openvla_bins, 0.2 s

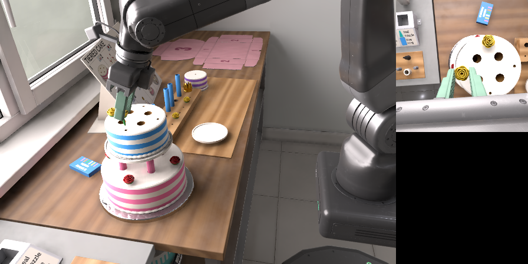R -159 -46 732, -28 77 58, 23 -53 81, 24. Base. Camera 612, -6 -84 -53

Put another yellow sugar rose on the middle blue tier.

128 127 129 128 128 128 50 128 128 128
